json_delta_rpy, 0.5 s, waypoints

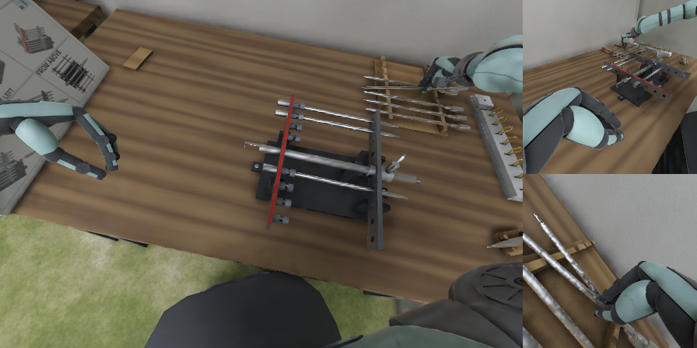R 558 -595 44, 15 -14 -98, 92 -33 19, 4, tips 13 29 105, 18 44 106, 4 46 105. L 388 129 160, -57 -39 -72, -66 75 12, 3, tips 13 -32 105, 17 -47 106, 3 -47 105. Base. Camera 213 -22 414, 43 -17 -89, -24 -97 7

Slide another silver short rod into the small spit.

{"right": {"position": {"x": 0.5, "y": -0.8, "z": 12.2}, "grip": 0.00, "thumb": {"thumb_x": 0.9, "thumb_y": 9.5, "thumb_z": -2.8}, "index": {"index_x": -0.2, "index_y": -2.6, "index_z": -1.5}, "middle": {"middle_x": 0.0, "middle_y": -0.8, "middle_z": -0.4}}, "left": {"position": {"x": -0.2, "y": 0.3, "z": 0.0}, "thumb": {"thumb_x": 0.8, "thumb_y": 0.0, "thumb_z": 0.0}, "middle": {"middle_x": -0.1, "middle_y": 0.7, "middle_z": 0.4}}}
